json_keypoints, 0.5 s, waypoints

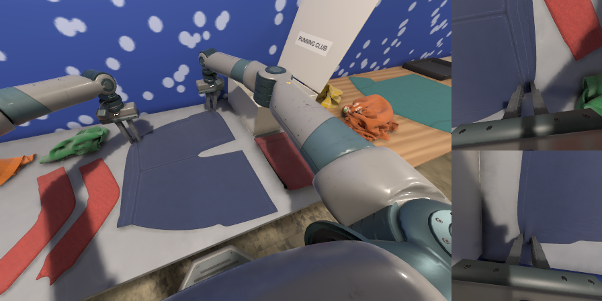R 843 -205 16, 9 0 -100, -1 100 0, 21. L 731 192 15, 0 0 -100, 0 100 0, 22. Base. Head -20 49. Camera 129 -27 499, 62 -23 -75, -34 -94 0
{"right": {"points": [831.8, -204.8, 135.2, 843.2, -225.5, 15.8, 842.8, -184.6, 15.6]}, "left": {"points": [730.7, 192.0, 135.0, 730.6, 213.2, 15.0, 730.7, 171.5, 14.9]}, "base": [0.0, 0.0, 0.000], "head": [-0.351, 0.850]}

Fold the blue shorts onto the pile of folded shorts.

{"right": {"points": [832.8, -199.4, 134.0, 843.8, -212.9, 14.5, 843.5, -186.4, 14.4]}, "left": {"points": [730.9, 186.5, 132.8, 730.7, 200.5, 12.8, 730.8, 172.8, 12.8]}, "base": [0.0, 0.1, 0.000]}
